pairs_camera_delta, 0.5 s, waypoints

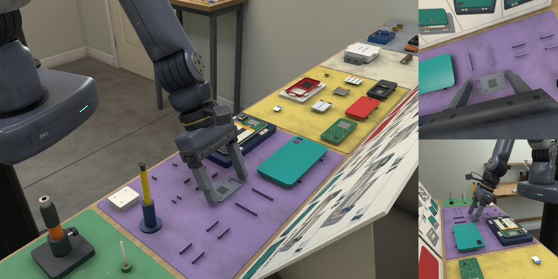R 33 82 660, 37 90 22, -65 42 -63, 80. Base. Camera 449, -1 -83 -55

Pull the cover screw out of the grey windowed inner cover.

position x=+0 y=-6 z=-4 rotation rx=+0.8 ry=-0.5 rz=+0.7 grip=-49 | base forward=+0 left=+0 turn_left=+0.0
